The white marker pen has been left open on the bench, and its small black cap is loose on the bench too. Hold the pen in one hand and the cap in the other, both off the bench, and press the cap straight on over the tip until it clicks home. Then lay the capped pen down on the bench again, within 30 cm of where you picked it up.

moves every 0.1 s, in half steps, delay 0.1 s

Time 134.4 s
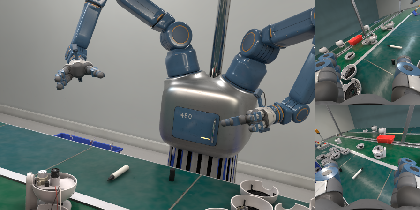C514 R437562569526524406405523479115t500428616i515570617m485570617e450479641 L568576523411516458464529589115t500572616i515429617m485429617e632492543

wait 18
R502500500 Li500501500m500501500
R507506494506502501500t500505500i500494500m500494500 L495502503501500496500t500495500i500506500m500506500
R516514488513504501500t500511500i500488500m500488500 L489506506502498491500t500488500i500512500m500512500
R527524482521508502500t500511500i500489500m500489500 L479512509505496487500t500488500i500511500m500511500
R536532476527510502500t500510499i500490499m500490499 L470518511508496480500t500490499i500511499m500511499
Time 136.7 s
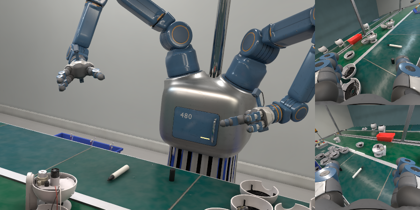C514 R438563568525528407405524482109t500433617i515565618m485565618e451478640 L567577523411519458464529589109t500567617i515435618m485435618e631491543

R543538470531512503500t500510499i500490499m500490499 L462520514511496475500t500490499i500511499m500511499
R546542467535512502500t500511500i500489500m500489500 L459522517512496471500t500489500i500511500m500511500
R546542467537512502500t500511499i500488498m500488498 L459524517512496471500t500488498i500512497m500512497
R546540467537514502500t500512497i500488496m500488496 L459524517512496471500t500488496i500512495m500512495
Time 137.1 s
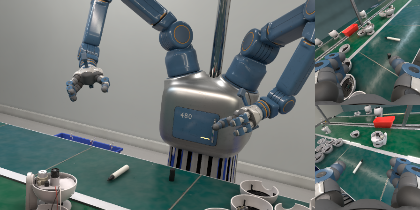C514 R447572561516549415403525496084t500446616i515552617m485552617e455474634 L559582526418538457467529590083t500554616i515449617m485449617e623486542

R546540467535514502500t500512494i500488493m500488493 L459524517510494471500t500488494i500513493m500513493
R546542467535512502500t500513492i500488493m500488493 L457524518510494469500t500487493i500511494m500511494
R546544467537512502500t500511494i500488495m500488495 L457526518512496469500t500496499i500503499m500503499
R546542467538512504500t500511497i500489498m500489498 L459524517512496471500t500499499i500501499m500501499
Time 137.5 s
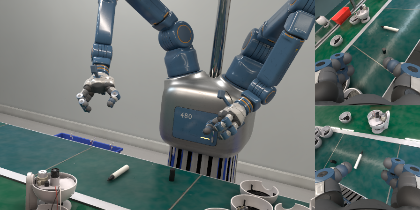C514 R457581554508571430403523512056t500460611i515538612m485538612e460472623 L549587530430558458470529591054t500540611i515463611m485463611e609482541

R546542467536512504500t500501500i500499500m500499500 L460524515512494471500t500497498i500503499m500503499
R546540467535514502500t500507497i500494498m500494498 L458524515512494471500t500495497i500504498m500504498
R546540467535514502500t500504500i500496500m500496500 L457524518512494471500t500500499i500501499m500501499
R546542465535514502500t500506498i500496499m500496499 L459526517510494471500t500499499i500501499m500501499
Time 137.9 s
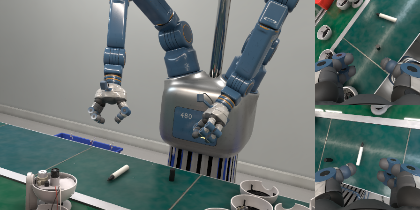C514 R468591546501588452405516527041t500468608i515530610m485530610e472472604 L540593534447576462473527592047t500536609i515466610m485466610e590478544

R546542465535512502500t500501500i500499500m500499500e554534431 L460528515510494471500t500499500i500501500m500501500
R542544468533512503500t500502499i500498499m500498499e534544441 L461532511508496474500
R533552472528510504500t500500501i500499500m500499500e521554448 L466536503508496482500
R523558476521508504500e516560453 L472538496506496489500
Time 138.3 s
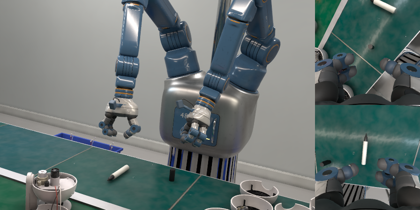C514 R478600538497597477408506538033t500472607i515527609m485527609e483480589 L531599537465588467475526594045t500535608i515467609m485467609e568476552

R513550485i500500501m500500501e509550467 L482534494503498493500
R505536493e504532481 L490524494
R500518498500500500500e502518489 L497514497
hold
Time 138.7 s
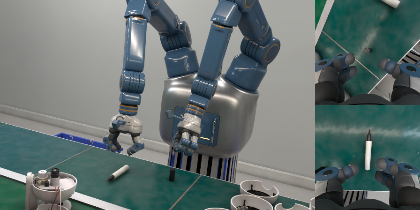C514 R481611535495599487409501542032t500472608i515526609m485526609e485490581 L526607536471591469475524594044t500534608i515467609m485467609e559482553

hold
R500500502
L500498502
hold
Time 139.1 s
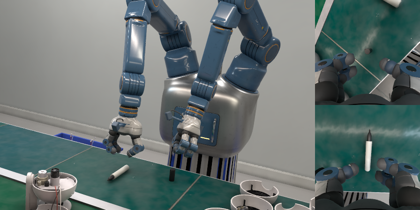C514 R481612534495599487409501542032t500472608i515527610m485527610e486491580 L526607535471590469475524594044t500534608i515467609m485467609e559483552

hold
L500498502
hold
L500498500
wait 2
R498514498 L495514497
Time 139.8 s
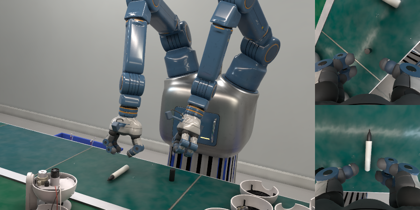C514 R481612535495599487409501542032t500472608i515527610m485527610e486491580 L526607536471590469475524594044t500534608i515467609m485467609e559482552

R495530495 L488532492500502500500
R494550493 L480552486
R494560489 L475562481
R496556493 L480556482
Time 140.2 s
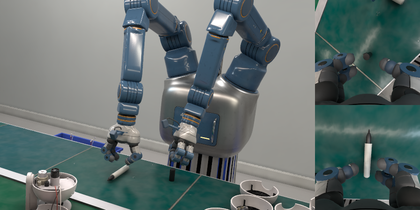C514 R480620533495599487409501542032t500472608i515527610m485527610e485497578 L523616533471590469476524594044t500534608i515467609m485467609e557489550

R497542497 L486544485
R500526498 L492528492
R500514498 L495514497
L498506498
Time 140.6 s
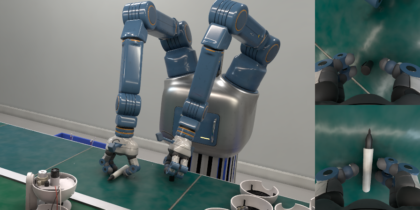C514 R479628532495599487409501542032t500472608i515527610m485527609e484506576 L520624530471590469476524594044t500534608i515467609m485467609e554499547

hold
R500506500
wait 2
Rt500499501
L500500498
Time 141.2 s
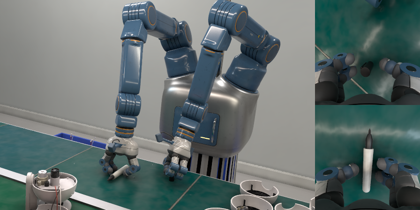C514 R479628532495599487409501542032t500472608i515527610m485527609e484506576 L520625530470590469476524594044t500534608i515467609m485467609e553500547

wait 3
Rt500504501i500495500m500495500 Lt500494500i500506500m500506500
R500504500 L500498502t500488500i500511500m500511500
R498504502t500505500i500494499 Lt500488500i500512500m500512500
Rt500505500i500494500m500495500 Lt500487500i500512500m500512500
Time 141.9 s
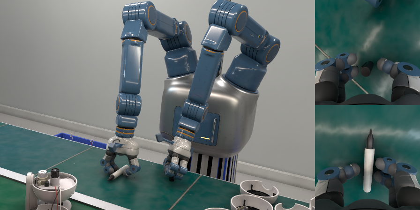C514 R480628532495599487409501542026t500475608i515523610m485524609e484506576 L520625530470590469476524594032t500527608i515473610m485473610e553500547

R495504503t500505500i500495500m500495500 Lt500495499i500504499m500504499
Rt500505500i500495500m500495500 Lt500494496i500505497m500505497
Rt500505500i500494500m500495500 Lt500496500i500505500m500505500
Rt500505500i500494500m500495500
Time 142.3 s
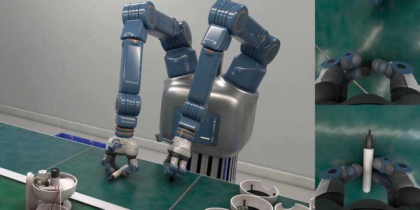C514 R479628532495599487409501542017t500479608i515518610m485519609e484506576 L520625530470590469476524594015t500519607i515481608m485481608e553500547

Rt500505500i500494501m500495500 Lt500498501i500504501m500504501
Rt500502499i500498498m500498499 Lt500498498i500501498m500502498
Rt500507495i500494495m500495496 Lt500494495i500504496m500505496
Rt500511490i500491491m500491493 Lt500493494i500504496m500505495
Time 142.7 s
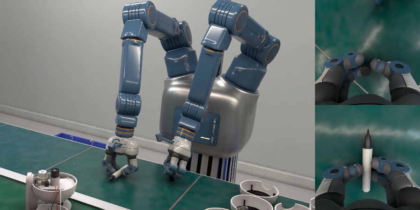C514 R479628532495599487409501542013t500481608i515515611m485517610e484506576 L520625530471590469476524594010t500516607i515485609m484483609e553500547

Rt500512490i500490492m500490493 Lt500495496i500503498m501504497
Rt500512491i500489492 Lm502505497
L500498500t500497498
R500494502 L500490500
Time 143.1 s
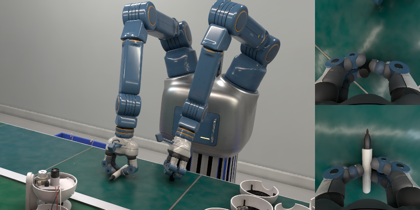C514 R479628532495599487409501542010t500482607i515514609m485516608e484506576 L520625530471590469476524594006t500514605i515488606m483484608e553500547

R500484502500498498500 L500478500
R502470502497492497500 L500466498505500503500t500497499
R505464505494486493500 L495456495514500507500
R508464507494480489500 L492454490523500513500
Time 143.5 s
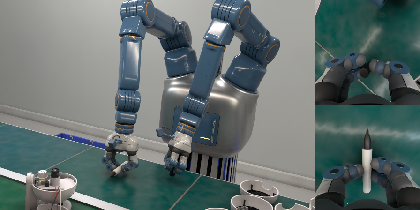C514 R479624533497599485408503538010t500483606i515514609m485516609e483503577 L520619530469591472476521595006t500514606i515488606m483484608e555496547

R510466508491474486500 L488456484528500516500
R512468508489472486500e444486543 L487458480531500518500i500500501m503506498
R512470510488470484500e441496548 L487460480531500520500m503505498
R512470510490470484500e432506556 L487460480533500519500
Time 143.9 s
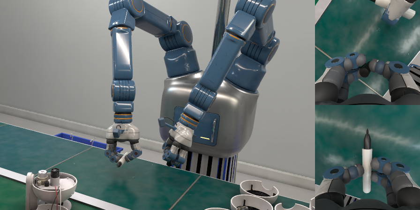C514 R482617534510597479403514519010t500483606i515514609m485516609e472499586 L517610526458590491474498597006t500514606i515488606m483483609e572491541

R512470510490470484500 L487458480533500519500
R510470508488470484500 L485458481533500519500t500498499m503505497
R510470508488470484500 L488460482533500521500
R512470508488470484500 L488460482533500521500
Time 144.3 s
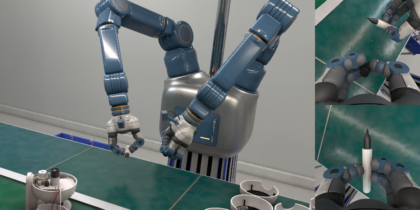C514 R484610536527593475404526495010t500483606i515514609m485516609e458501598 L514601522446583513476470592006t500514607i515488607m484483609e588495535

R512470508488470484500 L487460480533500519500i500499501
R512470510488470484500 L486460483533500519500t500498499
R512470510490470484500 L486460483533498519500m503504498
R514470507490470484500 L486460483531498520500
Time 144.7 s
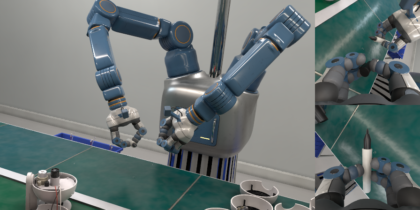C514 R487604538543587475411535470010t500483606i515514609m485516609e448508609 L511592517435568532482445582007t500515607i515487607m484483609e596503532

R511472506488470484500 L484462485531500520500
R510472508488472484500 L478470493526500517500t500498499
R510474508491474486500 L469480501521500514500
R508482507494480489500t500511493m500490493 L469492509514500507500t500499499
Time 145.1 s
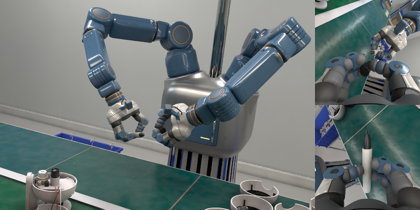C514 R489597539558579479425541449010t500483606i515514609m485516609e444516616 L507584515427551545490427568007t500515607i515487608m485483610e596511530

R505488503496488493500e498508502 L474500512505500503500
R502494502497494497500 L485500507500500502500i500499501
hold
R502500502 L500500502
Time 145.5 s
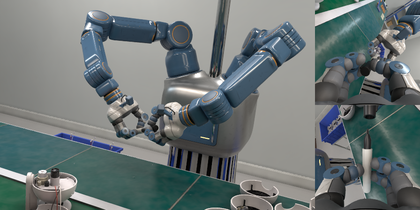C514 R490595540563576482431543441010t500483607i515514609m485516609e443519617 L502584516425547547493424564008t500516608i515487608m485483609e593514530

L500500502
hold
hold
hold
L502500502
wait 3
L497500507504500501500
R500500502502502500500 L493504514507500503500
